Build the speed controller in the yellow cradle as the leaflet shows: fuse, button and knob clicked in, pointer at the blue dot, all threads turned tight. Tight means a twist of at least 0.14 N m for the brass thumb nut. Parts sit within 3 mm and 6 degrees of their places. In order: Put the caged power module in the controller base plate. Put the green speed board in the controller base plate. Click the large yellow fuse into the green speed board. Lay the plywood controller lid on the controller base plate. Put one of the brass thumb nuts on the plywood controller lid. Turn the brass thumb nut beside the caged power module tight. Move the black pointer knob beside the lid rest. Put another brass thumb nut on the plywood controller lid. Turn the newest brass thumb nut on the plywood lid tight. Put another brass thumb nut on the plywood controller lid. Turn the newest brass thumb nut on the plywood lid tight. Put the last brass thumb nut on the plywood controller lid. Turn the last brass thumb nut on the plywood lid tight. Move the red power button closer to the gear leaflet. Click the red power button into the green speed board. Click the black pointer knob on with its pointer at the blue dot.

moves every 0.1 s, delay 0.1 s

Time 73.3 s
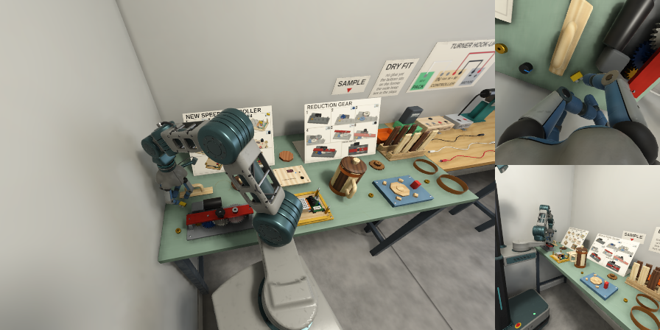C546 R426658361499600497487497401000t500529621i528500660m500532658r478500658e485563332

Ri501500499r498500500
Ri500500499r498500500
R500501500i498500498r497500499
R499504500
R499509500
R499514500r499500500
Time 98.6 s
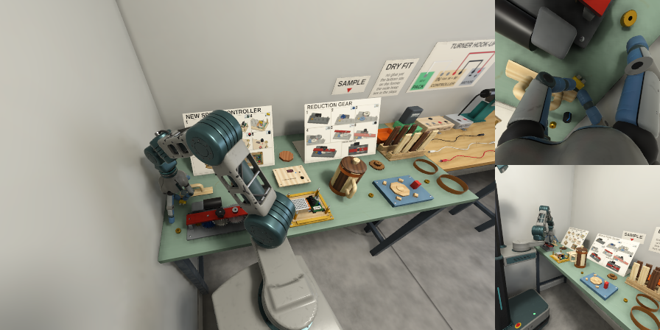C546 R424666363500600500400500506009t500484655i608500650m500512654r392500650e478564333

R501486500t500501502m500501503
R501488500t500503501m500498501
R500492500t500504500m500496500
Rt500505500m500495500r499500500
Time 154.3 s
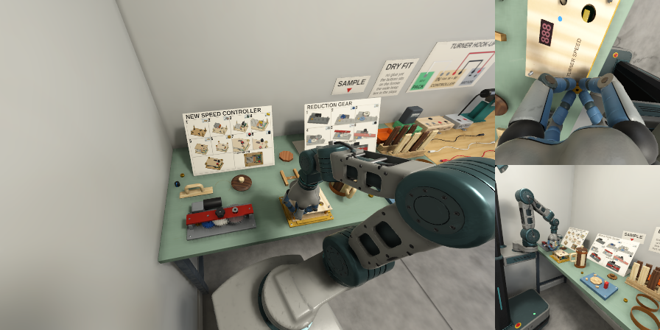C546 R543656342500600500473500404014t500483657i516500657m500517657r483500657e563552284

R500501500500523500500
R500500501500544500500m499488494r511499495
R500500501500554500500m499488494
R500500500500557500500m499488494
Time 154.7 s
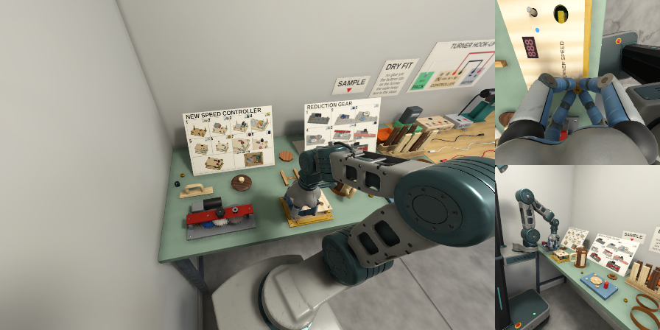C546 R544656342500600500435500424014t500483657i516500657m500517657r483500657e563552284

R500501501500557500500m499488494
R500501501500557500500m499487494
R500500501500557500500m499488494
R500500501500557500500m499488494
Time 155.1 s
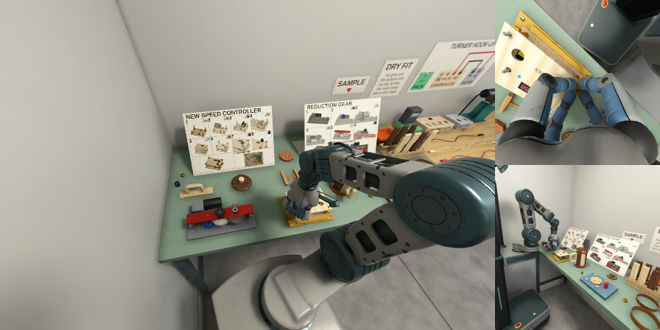C546 R543657342500600500400500497014t500483657i516500657m500517657r483500657e563552284

R500501501500557500500m499487494e500498502
R500501501500557500500m499487494
R500500500500556500500m499488494
R500500501500556500500m499488494
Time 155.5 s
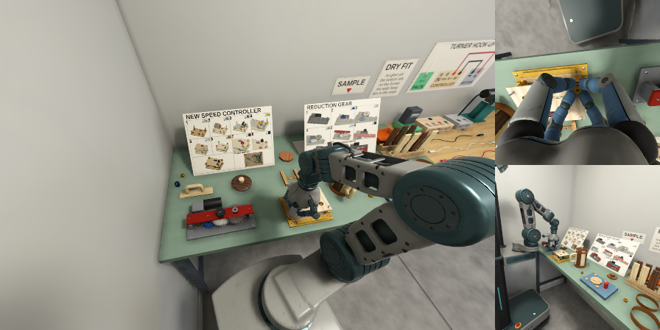C546 R543657342500600500430500572014t500483657i516500657m500517657r483500657e563552285

R500501501500557500500m499488494
R500501500500557500500m499488494
R500500500500557500500m499488494
R500500500500557500500m499488494
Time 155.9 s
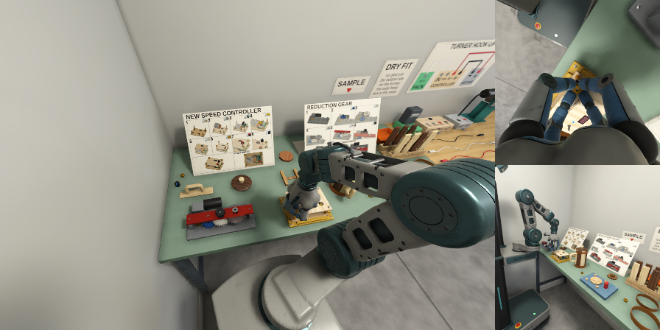C546 R543657342500600500506500600014t500483657i516500657m500517657r483500657e562553284

R500501500500557500500m499488494
R500501500500556500500m499488494
R500500500501556500500m499488494
R500501500501557500500m499488494
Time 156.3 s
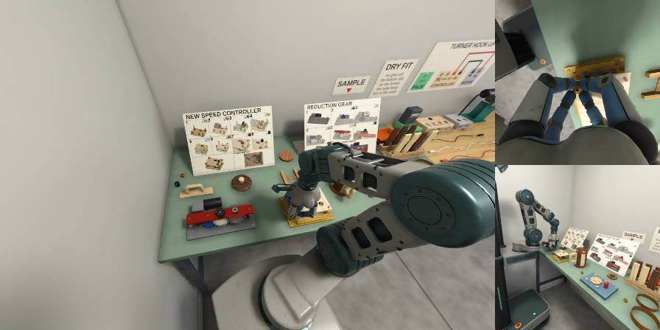C546 R543657342500600500578500563014t500483657i516500657m500517657r483500657e562553284

R500501500500557501500t500507497m499488494
R500500500500557501500m499488494
R500501500500557500500m499488494
R500501500500557500500m498488494
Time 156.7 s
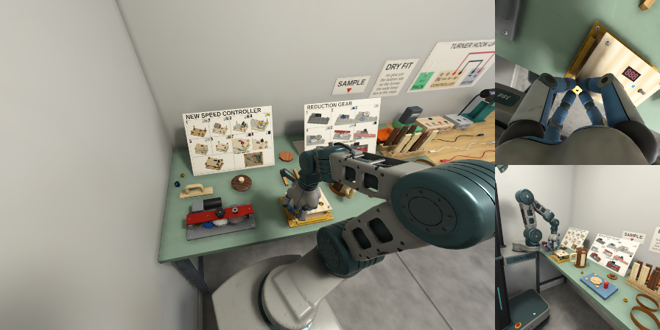C546 R543657342500600500599500484014t500483657i516500657m500517657r483500657e562553284

R500501500500557500500m498488494
R500501500500553500500m498488494
R500501500500533500500m498488494
R500501500500512500500m498488494
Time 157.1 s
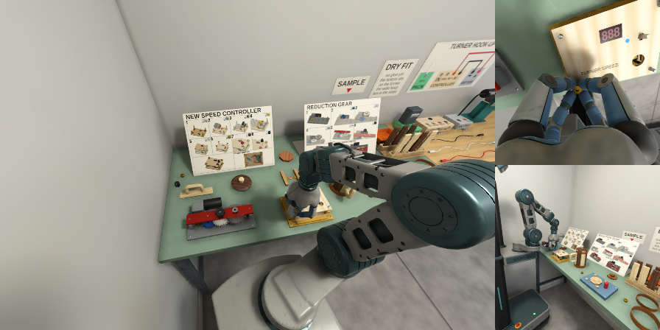C546 R543657342500600500560500420014t500483657i516500657m500517657r483500657e562553284

R500500500500502500500m498488494
Rm498488494
Rt500505497i491500495m499491495r509500496
Rt500502500i497500499m500497499r503500499
Rt500499500i501500500m500501500r499500500
Rt500497500i503500500m500503500r497500500
R500501500t500495500i505500500m500505500r495500500
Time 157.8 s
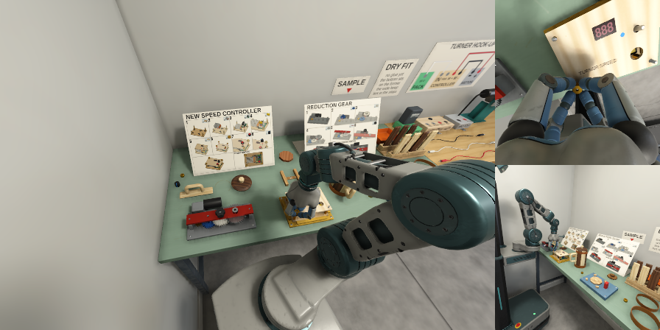C546 R543657342500600500556500417017t500482658i518500657m500518658r481500658e562553284

Rt500494500i507500500m500507500r494500500
Ri505500500m500505500r496500500
hold
R500500500500496500500
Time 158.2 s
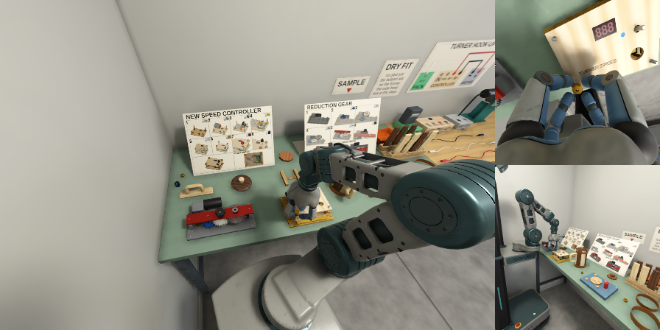C546 R543657342500600500556500417029t500476657i524500657m500524658r476500657e562553284

R500500500500478500500e503497504
R500499500500458500500
R500499499500448500500
R499500501500446500500
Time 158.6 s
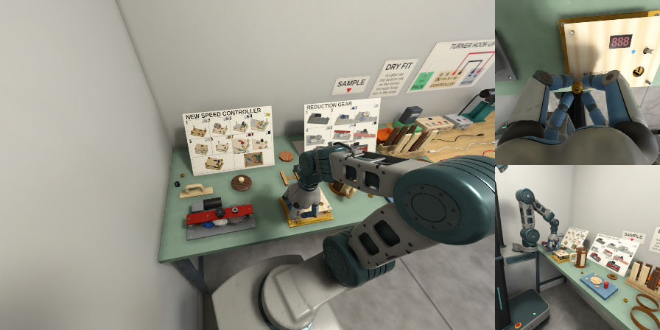C546 R543657342500600500584500446030t500476657i524500657m500525657r476500657e563552285

R499501501500446500500
R500500500500446500500
R500499500500445500500
R500500500500445500500
